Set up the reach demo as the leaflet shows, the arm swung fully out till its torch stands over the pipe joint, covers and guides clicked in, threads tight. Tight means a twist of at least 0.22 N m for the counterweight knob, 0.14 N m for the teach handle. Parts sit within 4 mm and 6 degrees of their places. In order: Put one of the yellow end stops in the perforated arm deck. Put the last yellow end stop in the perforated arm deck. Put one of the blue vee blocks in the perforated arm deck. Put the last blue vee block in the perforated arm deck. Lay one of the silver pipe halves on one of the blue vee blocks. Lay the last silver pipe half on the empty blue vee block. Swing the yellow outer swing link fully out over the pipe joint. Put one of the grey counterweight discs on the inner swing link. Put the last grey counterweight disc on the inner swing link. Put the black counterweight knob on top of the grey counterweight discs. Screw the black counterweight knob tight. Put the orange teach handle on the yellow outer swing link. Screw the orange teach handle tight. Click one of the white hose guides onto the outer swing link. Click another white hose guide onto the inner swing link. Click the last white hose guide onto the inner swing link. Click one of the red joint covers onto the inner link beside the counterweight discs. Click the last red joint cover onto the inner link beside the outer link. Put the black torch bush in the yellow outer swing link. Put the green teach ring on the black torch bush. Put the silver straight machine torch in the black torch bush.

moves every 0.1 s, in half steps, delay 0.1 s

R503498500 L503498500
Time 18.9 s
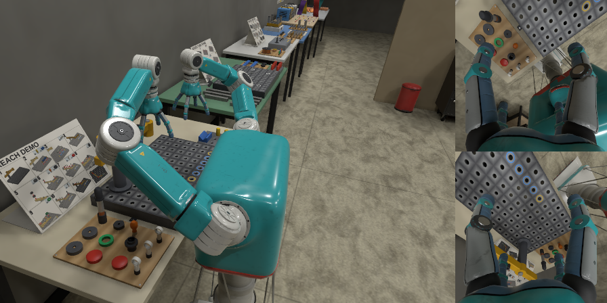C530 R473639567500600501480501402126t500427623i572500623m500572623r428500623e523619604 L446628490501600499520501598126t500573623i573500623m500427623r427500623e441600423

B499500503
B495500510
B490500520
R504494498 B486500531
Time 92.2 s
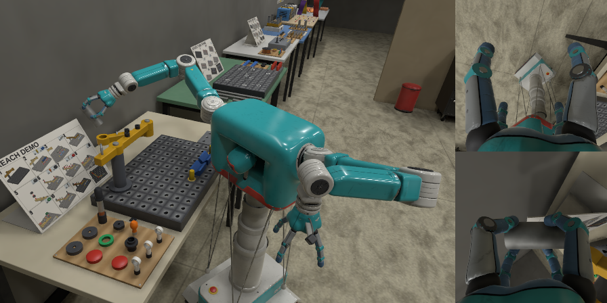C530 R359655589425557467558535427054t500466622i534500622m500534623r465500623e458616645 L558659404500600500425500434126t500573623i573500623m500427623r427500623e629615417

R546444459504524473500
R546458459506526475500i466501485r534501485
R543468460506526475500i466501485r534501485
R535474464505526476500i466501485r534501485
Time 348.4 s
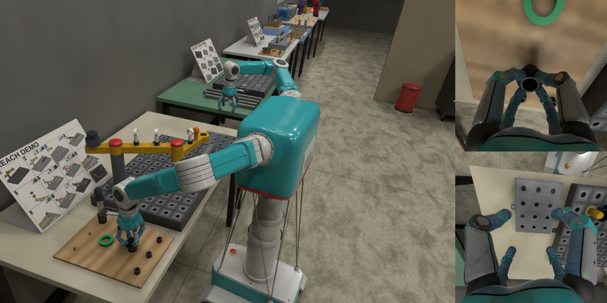C530 R515674667500600500415500448080t500453623i547500623m500547623r453500623e580625696 L433717457500600500438499578025t500517623i520500623m500479623r482500623e488624430

hold
L500494500
L502482501
L502466501
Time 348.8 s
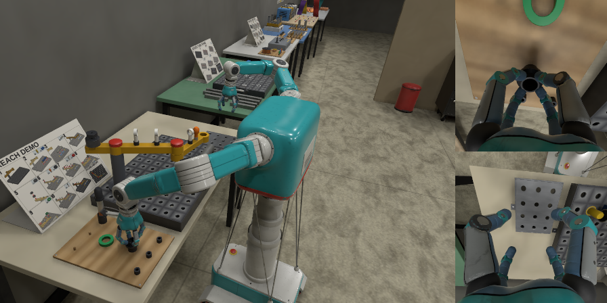C530 R515674667500600500415500448080t500453623i547500623m500547623r453500623e580625696 L433717457500600500438500578024t500517623i519500623m500479623r482500623e488625430

L500456500
L501456498t500489495i485500493m500515493r514500494
L501470498
Li484500492m500516493r514500493
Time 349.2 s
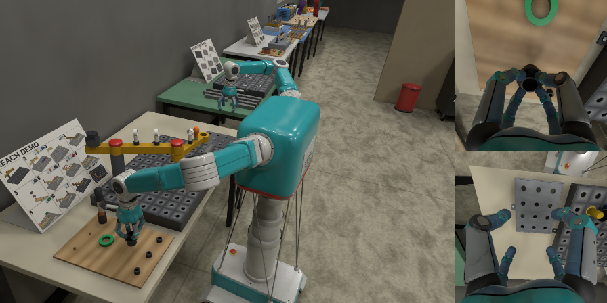C530 R515674667500600500415500448080t500453623i547500623m500547623r453500623e580625696 L433709457499600500438499578024t500517623i519500623m500479623r482500623e491622429

Lt500488494r515500493
hold
L503494500
L502476501
L502454504500502500500
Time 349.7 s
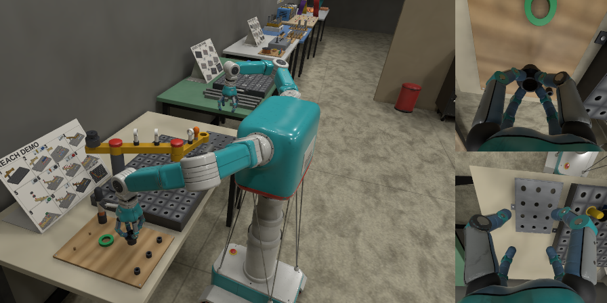C530 R515674667500600500415500448080t500453623i547500623m500547623r453500623e580625696 L433708457500600500438500578024t500517623i519500623m500480623r482500623e491622429

L505432511500504500500
L508418516500504500500
L512406528500504500500
L518402540500506500500
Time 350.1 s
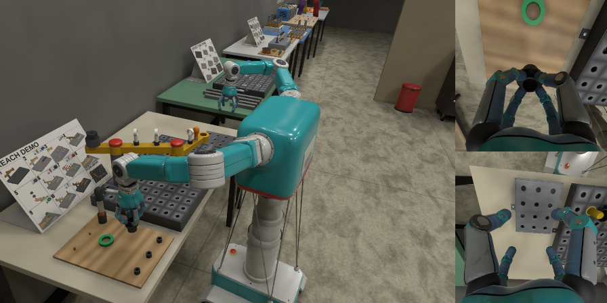C530 R515674667500600500415500448080t500453623i547500623m500547623r453500623e580625696 L434693460500600500440499580024t500517623i519500623m500480623r482500623e495619428

L521404549500506500500e510496497
L526408557500506500500t500487494i482500491m500518491r517500491e497502500
L528412564500506500500t500486493i480500490m500520490r519500490
L529418570500506500500
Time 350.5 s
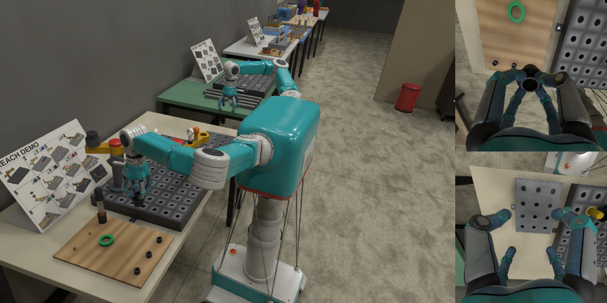C530 R515674667500600500415500448080t500453623i547500623m500547623r453500623e580625696 L439673471499600500443499582024t500517623i519500623m500480623r482500623e497618427

L531424574
L532428576501504498500
L534432580501506498500
L534434583500506500500
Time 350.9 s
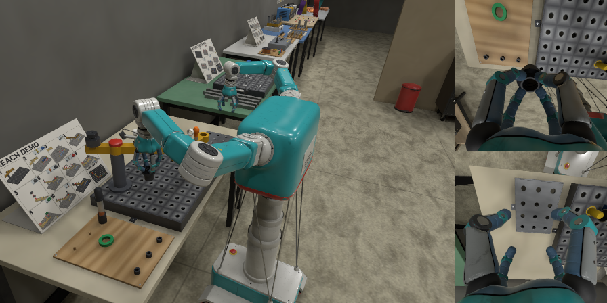C530 R515674667500600500415500448080t500453623i547500623m500547623r453500623e580625696 L445658488499600500447499584024t500517623i519500623m500480623r482500623e491617430

L535438586500506500500
L538442588500506500500
L540448589500506500500
L539452591503506500500e449472565
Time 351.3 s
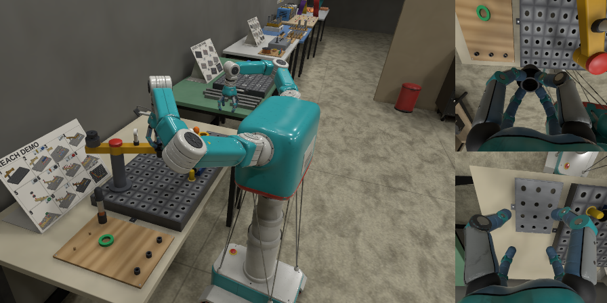C530 R515674667500600500415500448080t500453623i547500623m500547623r453500623e580625696 L453645506499600500450500587024t500517623i519500623m500480623r482500623e480614440

L538454593503506500500e454468573
L539458594500506500500e455468581
L542464596500506500500e461468587
L542468596
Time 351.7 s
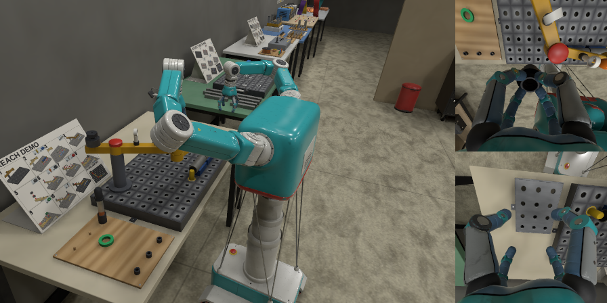C530 R515674667500600500415500448080t500453623i547500623m500547623r453500623e580625696 L461637526498600500454499589024t500517623i519500623m500480623r482500623e469607456

L542472596500506500500
L543478599500506500500
L543486602502506501500
L542494600503504500500
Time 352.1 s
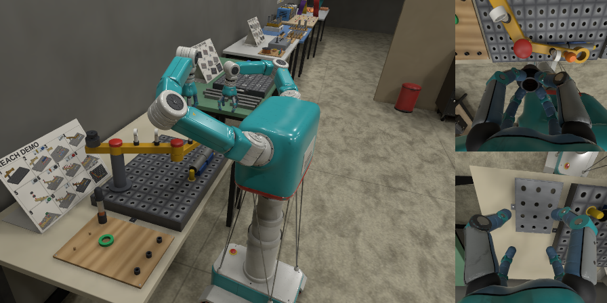C530 R515674667500600500415500448080t500453623i547500623m500547623r453500623e580625696 L470632548498600500458500591024t500517623i519500623m500480623r482500623e463601476

L541502598501504498500e501480596
L542514596
L542528593
L538544588502500501500
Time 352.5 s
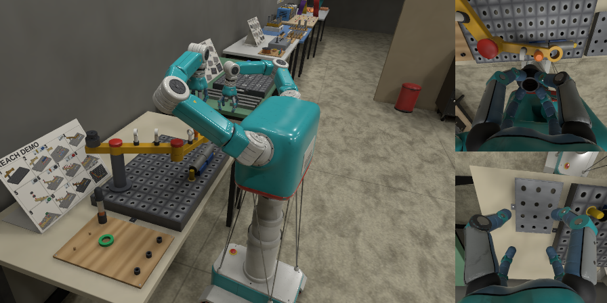C530 R515674667500600500415500448080t500453623i547500623m500547623r453500623e580625696 L479634569499600500460500592024t500517623i519500623m500480623r482500623e462597498

L531558574
L524570556
L516572536
L511566520
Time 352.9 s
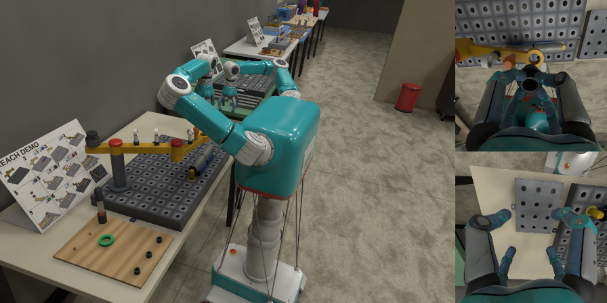C530 R515674667500600500415500448080t500453623i547500623m500547623r453500623e580625696 L485648584498600500460499592024t500517623i519500623m500480623r482500623e463600514

L506552509
L505538503
L502520501
hold
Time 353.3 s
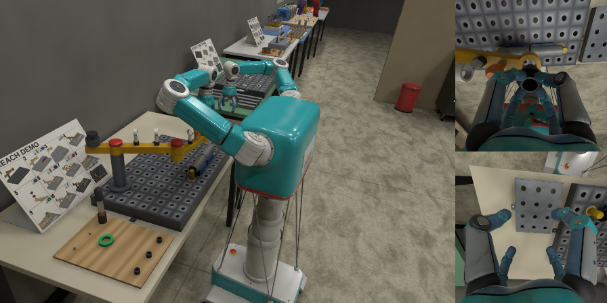C530 R515674667500600500415500448080t500453623i547500623m500547623r453500623e580625696 L486659586498600501460499592024t500517623i519500623m500480623r482500623e461606518

hold
hold
hold
L501510496497500500500
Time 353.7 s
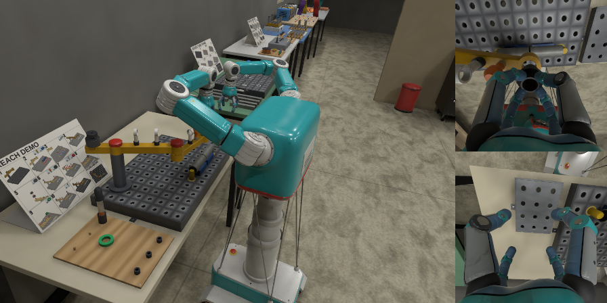C530 R515674667500600500415500448080t500453623i547500623m500547623r453500623e580625696 L485660586498600501460499592024t500517623i519500623m500480623r482500623e461606518

L502526494
L502528494
L501522498
hold
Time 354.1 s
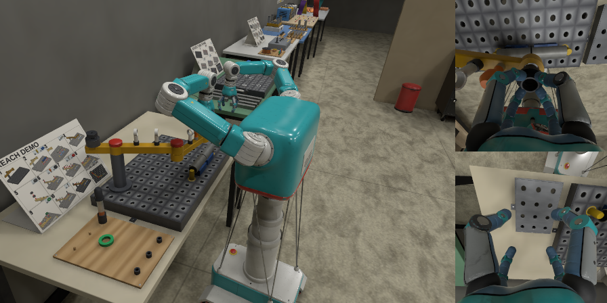C530 R515674667500600500415500448080t500453623i547500623m500547623r453500623e580625696 L485665585498600499460500592024t500517623i519500623m500480623r482500623e460608518

L501504498
hold
hold
L502490497
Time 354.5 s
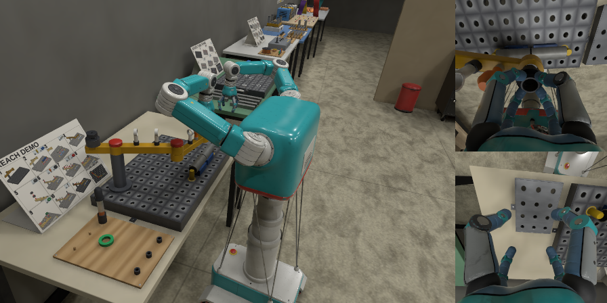C530 R515674667500600500415500448080t500453623i547500623m500547623r453500623e580625696 L485665585498600500460499592023t500517623i519500623m500480622r482500623e459609518

L501480498
L501480498
L503488500
hold
